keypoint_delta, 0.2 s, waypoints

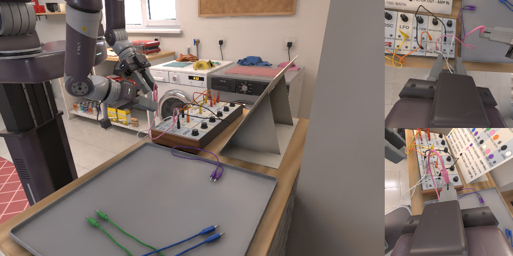R -132 259 733, 72 49 49, 69 -42 -59, 2. L -159 239 868, 52 76 -38, -60 0 -80, 30. Base. Camera 1286, -1 42 91, 100 3 0

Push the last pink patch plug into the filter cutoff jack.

R480521512500455532494467534 L488477491492499493497499490 B500500500
